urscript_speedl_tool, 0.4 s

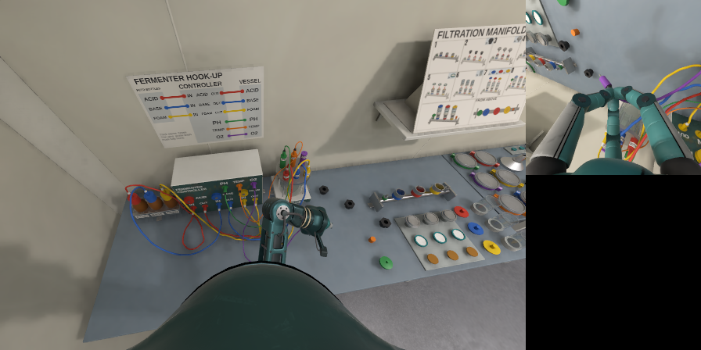R 196 651 292, 42 86 30, -88 30 36, 0, tips 0 -5 153, 6 4 153, -7 4 153. Base. Camera 869, 0 79 61, 100 0 0

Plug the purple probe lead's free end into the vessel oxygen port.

speedl(in_tool([-0.201, 0.025, -0.097, -0.45, -0.32, 0.33]), a=5)
rq_move(210)
set_thumb([0.000, 0.000, 0.000])
set_index([0.000, 0.000, 0.000])
set_middle([0.000, 0.000, 0.000])
set_base([0.000, 0.000, 0.000])
